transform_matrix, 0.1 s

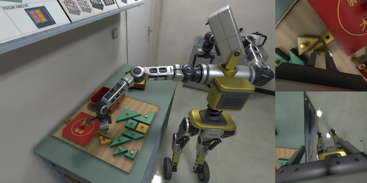R 274 52 1153, 0 0 -100, 0 -100 0, 110. L -174 703 893, 0 0 -100, 96 28 0, 27. Base. Camera -727 479 1664, 78 4 -62, 6 -100 2
right matrix: 1.000 0.000 0.000 0.274 0.000 -1.000 0.000 0.052 0.000 0.000 -1.000 1.153; gripper: 0.110
left matrix: -0.285 0.959 0.000 -0.174 0.959 0.285 0.001 0.703 0.001 0.000 -1.000 0.893; gripper: 0.027
base: 0.000 0.000 0.000

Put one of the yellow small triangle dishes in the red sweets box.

left matrix: -0.285 0.959 0.000 -0.174 0.959 0.285 0.002 0.704 0.002 0.000 -1.000 0.893; gripper: 0.000
